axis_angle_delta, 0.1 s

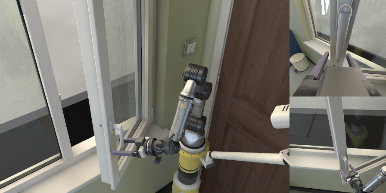R 393 52 1055, 71 -62 -35, -66 -75 0, 60. Camera 561 825 1908, -28 -75 -60, -94 35 0

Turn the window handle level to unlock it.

position: 0.0 0.0 0.0; rotation: -0.51 -0.85 0.11 0.2
